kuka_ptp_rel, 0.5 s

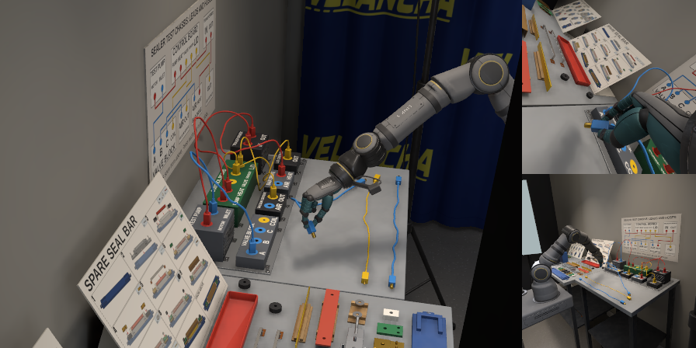R joints 18 40 36 97 -130 -5 100, 598 177 99, 19 17 -97, 81 54 25, 2, tips 11 29 104, 17 49 105, 5 38 53. Torso joints 575. Base. Camera 453 1684 969, 15 -88 -44, -98 -19 3

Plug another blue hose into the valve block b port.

PTP_REL {A1 -14.89, A2 2.15, A3 -16.05, A4 -13.43, A5 -9.57, A6 -5.49, A7 -2.37}
GRIP(0.0)
SET_thumb({thumb_x 1.4, thumb_y -0.2, thumb_z 0.6})
